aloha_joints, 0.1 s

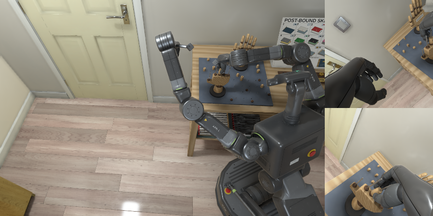R joints 149 -3 -91 76 -92 97 -91, 549 95 981, 4 -1 -100, 97 -23 4, 9, tips 14 35 124, 21 60 127, 3 60 128, -12 69 122, -28 72 109. L joints 146 37 -76 38 102 -103 -27, 623 342 1104, 0 0 -100, -77 64 0, 28, tips 15 -25 124, 21 -68 125, 4 -69 125, -12 -70 122, -28 -72 109. Torso joints 79. Base. Camera -137 720 1917, 53 -20 -83, -41 -91 -4
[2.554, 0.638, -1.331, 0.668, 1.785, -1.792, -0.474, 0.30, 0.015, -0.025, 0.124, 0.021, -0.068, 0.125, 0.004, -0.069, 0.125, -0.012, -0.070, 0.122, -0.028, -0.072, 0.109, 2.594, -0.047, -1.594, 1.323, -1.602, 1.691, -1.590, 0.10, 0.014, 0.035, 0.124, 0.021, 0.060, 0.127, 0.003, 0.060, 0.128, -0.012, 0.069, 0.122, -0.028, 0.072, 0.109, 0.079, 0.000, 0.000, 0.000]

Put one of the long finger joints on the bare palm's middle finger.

[2.553, 0.637, -1.331, 0.667, 1.785, -1.792, -0.475, 0.30, 0.015, -0.025, 0.124, 0.021, -0.068, 0.125, 0.004, -0.069, 0.125, -0.012, -0.070, 0.122, -0.027, -0.072, 0.109, 2.593, -0.047, -1.594, 1.321, -1.601, 1.692, -1.592, 0.00, 0.013, 0.036, 0.124, 0.021, 0.057, 0.126, 0.003, 0.056, 0.127, -0.012, 0.069, 0.122, -0.027, 0.072, 0.109, 0.079, 0.000, 0.000, 0.000]
